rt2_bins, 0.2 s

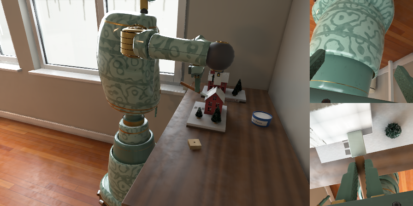R 338 -69 982, 6 -2 -100, -25 -97 0, 13. L 45 292 626, -1 -58 -82, 100 0 -1, 110. Base. Camera 203 -1008 1323, -7 91 -41, 100 9 1

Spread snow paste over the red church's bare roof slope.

0 126 123 127 128 129 128 254 128 128 128 128 128 128 0 128 128 128
